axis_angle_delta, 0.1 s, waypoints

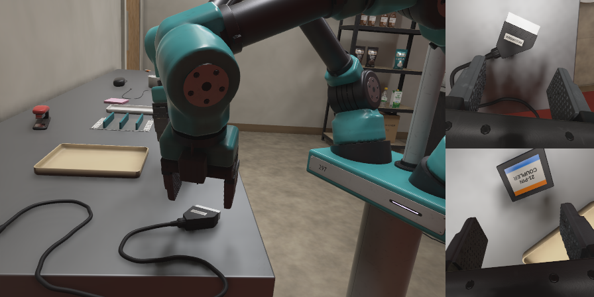R 653 -119 942, -9 16 -98, 87 49 0, 84. L 734 171 936, -22 -28 -93, -78 63 0, 71. Camera 953 607 1151, -47 -83 -29, -88 47 7

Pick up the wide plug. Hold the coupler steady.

right position: 0.7 0.9 -1.0; rotation: 0.07 0.03 1.00 6.5
left position: 0.9 -0.3 -1.1; rotation: -0.12 0.09 -0.99 7.6
